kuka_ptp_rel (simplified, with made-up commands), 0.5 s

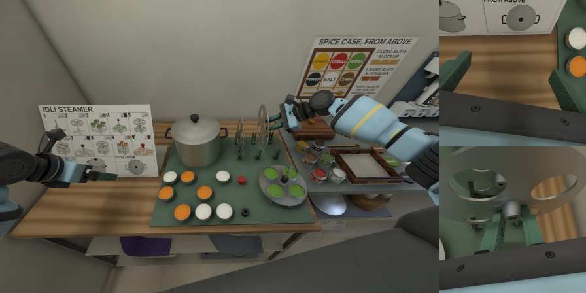R joints 89 55 -71 72 116 -54 -89, 642 -324 168, 42 63 -66, 89 -15 42, 24. L joints 52 47 -20 113 56 -89 9, 531 304 163, 46 -22 -86, -43 -90 0, 110. Torso joints 455. Base. Head -12 45. Camera 164 -17 573, 69 -15 -71, -21 -98 0

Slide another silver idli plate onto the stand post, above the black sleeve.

R: PTP_REL {A1 15.33, A2 2.88, A3 -11.51, A4 18.00, A5 -26.43, A6 -15.11, A7 24.45}
R: GRIP(0.0)
L: PTP_REL {A1 -0.02, A2 -0.01, A3 0.00, A4 -0.08, A5 0.00, A6 0.04, A7 -0.06}
